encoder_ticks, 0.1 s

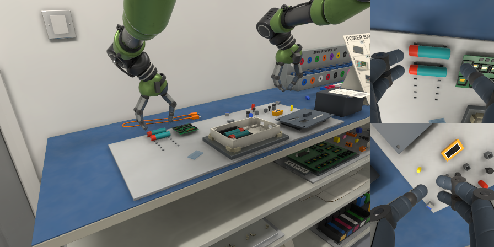R joints 8 8 77 -38 -98 -72, 477 -343 105, 0 0 -100, 44 90 0, 12, tips 0 -15 145, 12 14 146, -12 14 146. L joints 0 19 54 41 -77 79, 557 151 58, 0 1 -100, 0 -100 -1, 74, tips 0 46 146, 12 -45 146, -12 -45 147. Torso joints 841. Base. Camera -102 370 308, 84 -41 -36, -46 -89 -7
2136,2143,2919,1614,936,1226,12,0,-15,145,12,14,146,-12,14,146,2045,2266,2658,2510,1176,2947,74,0,46,146,12,-45,146,-12,-45,147,841,0,0,2048

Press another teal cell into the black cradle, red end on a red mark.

2136,2142,2921,1614,936,1225,12,0,-16,146,12,14,146,-12,14,146,2054,2289,2612,2513,1189,2924,75,0,46,145,12,-45,146,-12,-45,147,841,0,0,2048
